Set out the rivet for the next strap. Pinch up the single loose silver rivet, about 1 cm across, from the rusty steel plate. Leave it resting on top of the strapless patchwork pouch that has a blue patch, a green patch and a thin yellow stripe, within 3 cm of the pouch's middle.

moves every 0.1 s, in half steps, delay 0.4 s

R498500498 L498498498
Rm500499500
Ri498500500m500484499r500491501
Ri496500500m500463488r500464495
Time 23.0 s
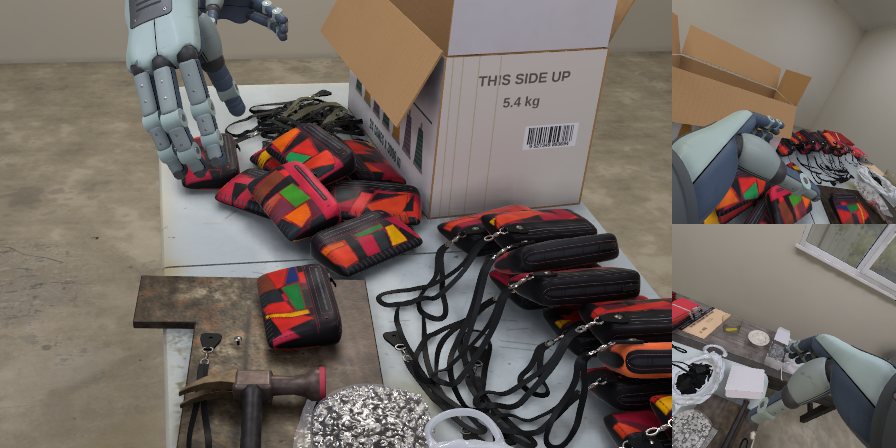C530 R483574413543590493491497400081t513490603i518589604m503590605r489590602e403533433 L476604561533524409406509468081t513510603i518411604m503411605r489410602e365600606

Ri496500500m501453468r502446473
Ri497500500m502465463r502457456
Rr502481461
Rr501497479
Rm500499494
Rm500500496r500500497
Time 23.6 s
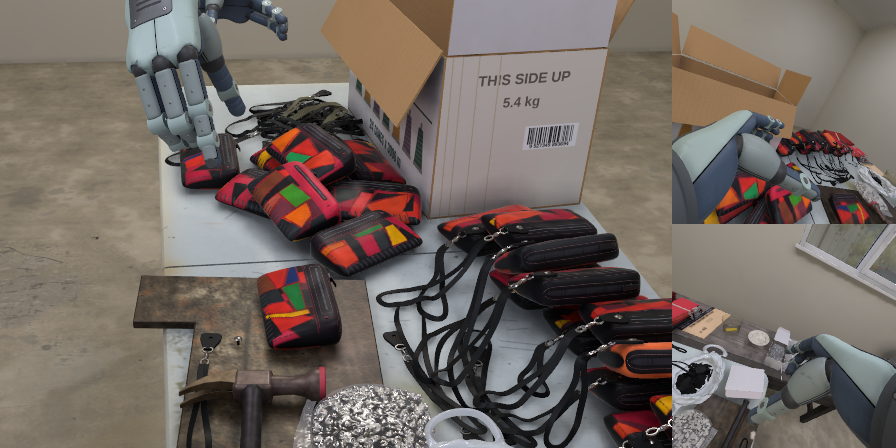C530 R483574413542590493491497400065t513490603i514589604m504545584r490543587e403533433 L476604561533524409406509468081t513510603i518411604m503411605r489410602e365600606

R498506504500498502500t500503501i500497501m500500497
R495516516500496504500t500507501i500493501e499500512
R494528529501494506500t500509499i500491498e496500520
R493538539499492508500t500510494i500490493e496502524
R494548547499488510500t500511489i500491489e498504526
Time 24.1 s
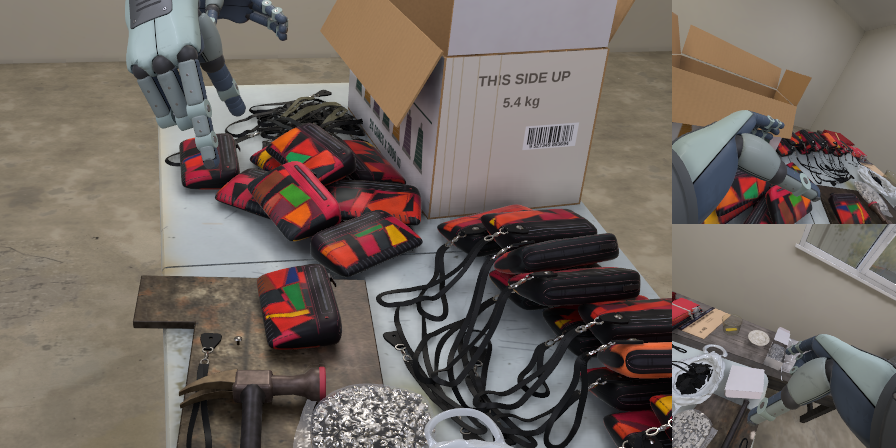C530 R483575413542590493491497400060t513490603i513588604m505537563r492534556e403533433 L476604561533524409406509468081t513510603i518411604m503411605r489410602e365600606

R493558553501488510500t500511488i500491489e504504522
R493566555501488510500t500510491i500491493
R493572555499488512500t501510496i501490497
R493576555499486512500t501510498i501490499
R493578557499486512500t501510500i500495500
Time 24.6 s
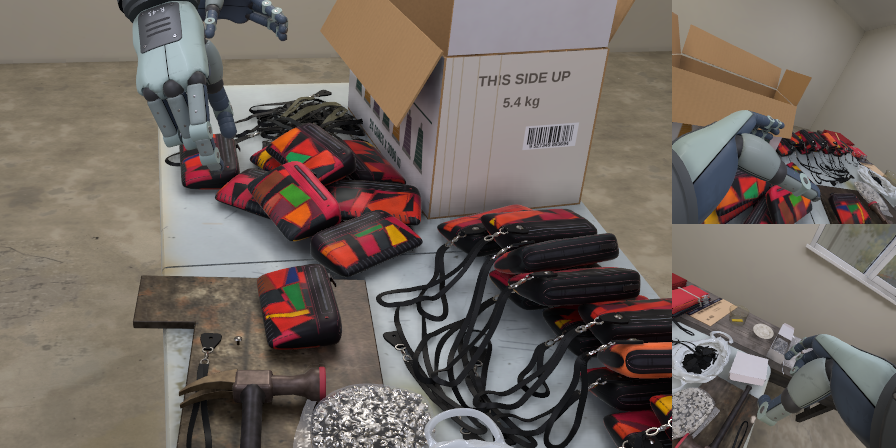C530 R482584423536593496499496400037t513505597i513573596m505536563r492534555e402534437 L476604561533524409406509468081t513510603i518411604m503411605r489410602e365600606

R493578555499488512500i501495500
R495578553499488512500t500501500i500498499
R494580549501488510500t500503498i502490496m500500498r500500498
R494582549501488510500t500496499i500498500m500500499r501500500
R494582547499488512500t500499500r500500501
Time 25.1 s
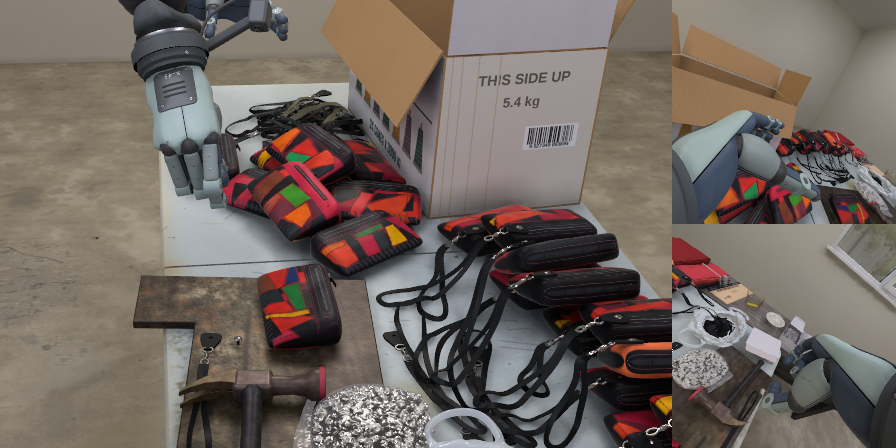C530 R480606440526597498511495401014t514521591i514559592m505536563r492534555e409537443 L476604561533524409406509468081t513510603i518411604m503411605r489410602e365600606

R494582545499486512500t500500501i500500501m500500501r500500501
R496584543501486512500t501510498i502491497m500500499r500500499
R493586539501486512500t500501500i500500501m500500501r499500500
R495582535499486512500t500500501i499503501r500500501
R497574530499486512500t500497501r500500501
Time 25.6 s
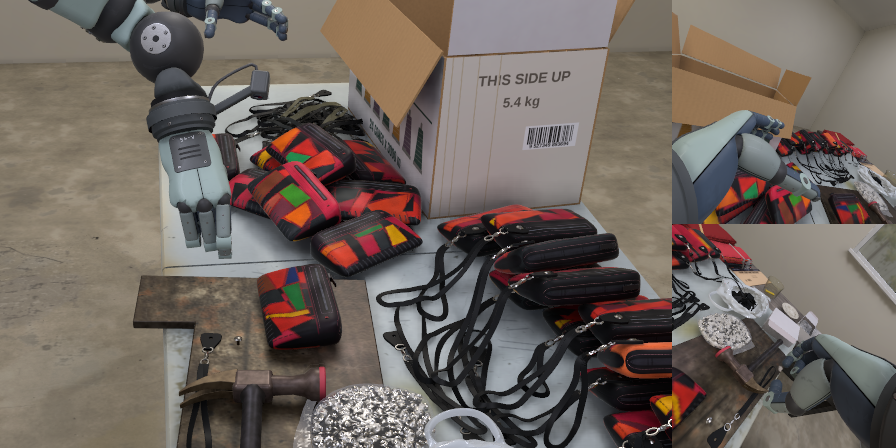C530 R479625452517599499522496402013t514520590i515555591m505536562r492534555e417542448 L476604561533524409406509468081t513510603i518411604m503411605r489410602e365600606

R498562524499488510500
R497550516501490508500e535538509
R497538510501492506500e532532499
R498528504501494506500
R498518502500496504500
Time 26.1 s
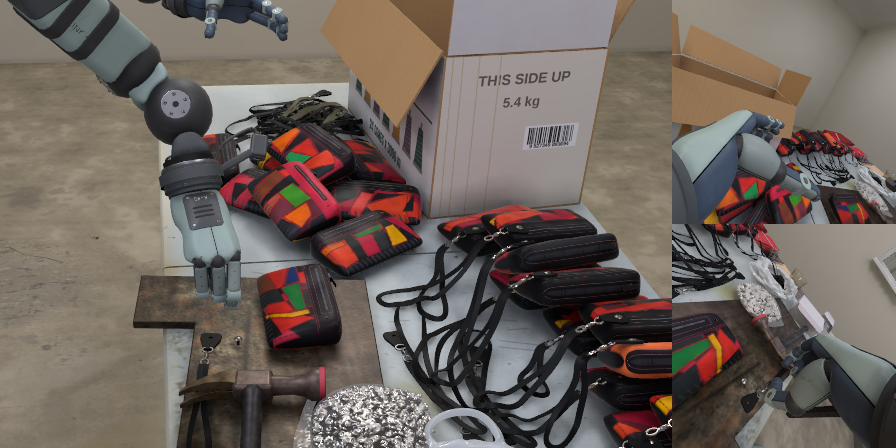C530 R478648462505600500535498406010t514523591i514555591m505536563r492534556e429555457 L476604561533524409406509468081t513510603i518411604m503411605r489410602e365600606

R498510500500498502500
R498504500
hold
R500500498
hold
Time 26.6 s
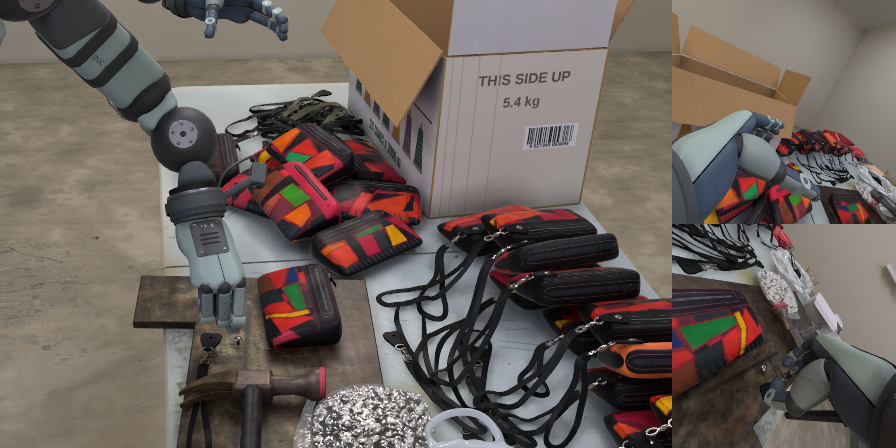C530 R477655464500600500539500408010t515523590i514556591m505536563r492534556e433560458 L476604561533524409406509468081t513510603i518411604m503411605r489410602e365600606

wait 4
R496498496
hold
R498498496
hold
hold
R508508497
